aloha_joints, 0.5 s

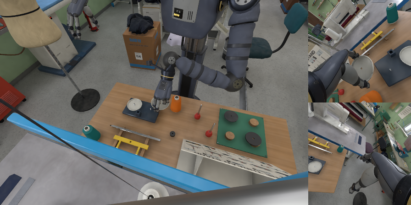R joints 7 121 1 131 91 -49 49, 432 -332 444, 0 0 -100, 100 0 0, 96, tips 15 -12 123, 21 106 124, 4 106 125, -13 107 122, -28 104 102. L joints 27 20 -58 119 -1 -102 67, 440 57 159, -1 2 -100, -99 -16 0, 86, tips 16 6 124, 24 -97 125, 6 -94 125, -10 -43 56, -22 -42 51. Torso joints 799. Base. Camera 804 303 758, -47 -37 -80, -55 83 -6
[0.466, 0.351, -1.017, 2.071, -0.020, -1.779, 1.170, 0.90, 0.016, 0.006, 0.124, 0.024, -0.097, 0.125, 0.006, -0.094, 0.125, -0.010, -0.043, 0.056, -0.022, -0.042, 0.051, 0.126, 2.107, 0.012, 2.278, 1.596, -0.852, 0.847, 1.00, 0.015, -0.012, 0.123, 0.021, 0.106, 0.124, 0.004, 0.106, 0.125, -0.013, 0.107, 0.122, -0.028, 0.104, 0.102, 0.799, 0.000, 0.000, 0.000]

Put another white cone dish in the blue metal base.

[0.445, 0.236, -1.170, 1.820, -0.082, -1.514, 1.154, 0.75, 0.016, -0.012, 0.127, 0.023, -0.087, 0.127, 0.007, -0.087, 0.125, -0.010, -0.044, 0.055, -0.021, -0.041, 0.051, 0.125, 2.108, 0.014, 2.279, 1.598, -0.852, 0.847, 1.00, 0.015, -0.012, 0.123, 0.021, 0.106, 0.124, 0.004, 0.106, 0.125, -0.013, 0.107, 0.122, -0.028, 0.104, 0.102, 0.799, 0.000, 0.000, 0.000]
